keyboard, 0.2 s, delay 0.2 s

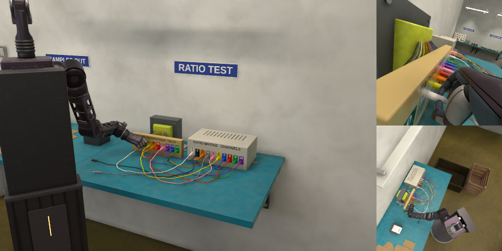R -254 686 1793, 39 86 34, 87 -22 -43, 1, tips 12 29 89, 15 47 92, 6 38 53, -8 36 47, -19 35 43. Base. Camera 724, 0 30 95, 100 0 0

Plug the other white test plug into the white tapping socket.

> w1 z11 thumb 1 -5 1 index -1 6 0 middle 0 -1 3 ring 0 -1 3 little 0 -1 3
